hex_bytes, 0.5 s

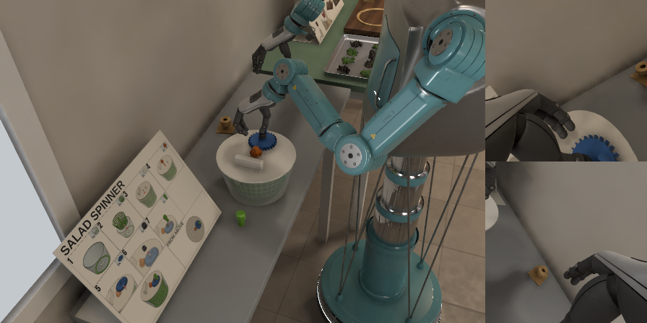R 55 788 1327, 0 100 0, -100 0 6, 94, tips 15 -8 124, 24 101 126, 6 101 125. L -18 834 1075, 1 100 1, 100 -1 -6, 31, tips 14 -24 124, 24 -70 125, 6 -70 125. Base. Camera 1006, -4 66 75, 100 6 0

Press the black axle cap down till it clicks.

8008008008008008000648008008008008008008008008007FE7F36BB800800800A97817810811800800800800800800800800800
